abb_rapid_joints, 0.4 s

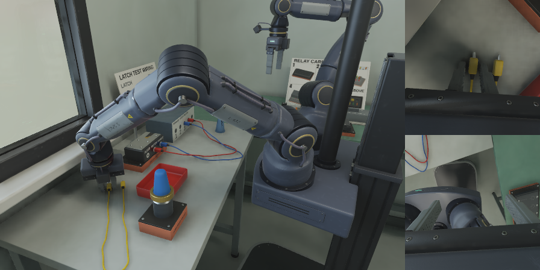R joints -37 -18 -5 114 -18 95 33, 240 -201 308, 0 0 -100, 0 -100 0, 110. L joints 50 43 27 80 -24 46 -60, 526 434 15, 24 -22 -95, -66 -75 0, 23. Torso joints 533. Base. Camera -75 840 499, 48 -77 -42, -85 -53 0
T_ROB_R: MoveAbsJ [-37.3,-17.8,-4.9,114.0,-18.3,94.8,33.0], vmax, fine, tool0;
T_ROB_R: g_MoveTo 110.0;
T_ROB_L: MoveAbsJ [49.5,43.1,27.4,80.4,-23.9,45.9,-60.5], vmax, fine, tool0;
T_ROB_L: g_MoveTo 23.4;
Set_torso [533.4];
Set_base [0.0,0.0,0.0];

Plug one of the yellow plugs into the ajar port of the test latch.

T_ROB_L: MoveAbsJ [49.6,42.2,27.4,80.6,-23.7,46.5,-60.3], vmax, fine, tool0;
T_ROB_L: g_MoveTo 0.0;
Set_base [0.1,0.0,0.0];
